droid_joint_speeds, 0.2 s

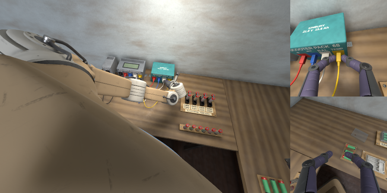R joints 27 47 -62 119 54 -96 132, 425 -379 1017, 52 -37 -77, -58 -82 0, 31, tips 0 -24 146, 0 24 146. L joints 35 0 -62 40 41 -62 141, 536 276 876, 54 54 -65, 59 -79 -16, 11, tips 0 14 144, 0 -13 145. Torso joints 659. Base. Head 45 60. Camera 63 46 1512, 35 36 -86, 71 -70 0

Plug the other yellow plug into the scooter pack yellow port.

[0.00, 0.00, 0.00, 0.00, 0.00, 0.00, 0.00, 0.75, 0.000, 0.000, 0.000, 0.000, 0.000, 0.000, 0.01, 0.22, -0.47, 0.82, 0.66, -0.69, -0.40, 0.84, 0.000, 0.031, 0.000, 0.000, -0.042, 0.004, 0.000, 0.000, 0.000, 0.00, 0.00, 0.00]
